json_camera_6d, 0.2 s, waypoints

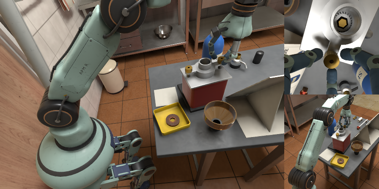R 290 -134 552, 1 69 73, 0 -73 69, 32, tips 0 -24 146, 20 12 147, -21 13 147. Base. Camera 583, -20 -65 -73
{"arm": {"position": [0.290, -0.134, 0.552], "rotation": [-1.000, 0.007, 0.010, 0.002, -0.727, 0.687], "gripper": 0.032, "thumb": [0.000, -0.024, 0.146], "index": [0.020, 0.012, 0.147], "middle": [-0.021, 0.013, 0.147]}, "base": [0.000, 0.000, 0.000]}

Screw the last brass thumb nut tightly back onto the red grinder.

{"arm": {"position": [0.290, -0.134, 0.552], "rotation": [-0.879, 0.354, -0.319, -0.476, -0.637, 0.606], "gripper": 0.032, "thumb": [0.000, -0.024, 0.146], "index": [0.020, 0.012, 0.147], "middle": [-0.021, 0.013, 0.147]}, "base": [0.000, 0.000, 0.000]}
